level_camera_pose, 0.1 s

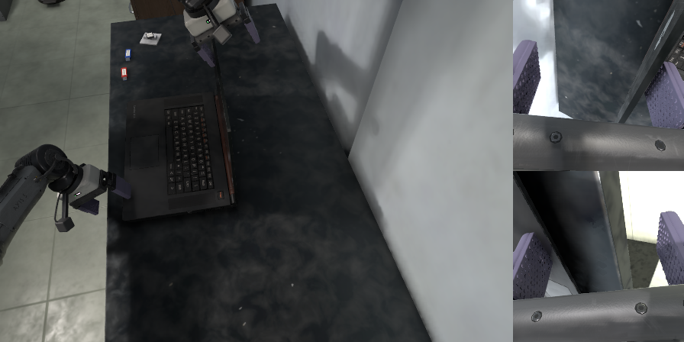R -352 745 444, 48 88 9, -86 48 -15, 94. L -50 457 638, 43 90 8, -88 44 -16, 94. Base. Camera 755, 0 82 58, 100 0 0
R412686361548588509414548485094 L487614410543590508412544484094 B500500500

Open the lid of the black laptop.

R412690362541591508411542483094 L502616414545589508413546484094
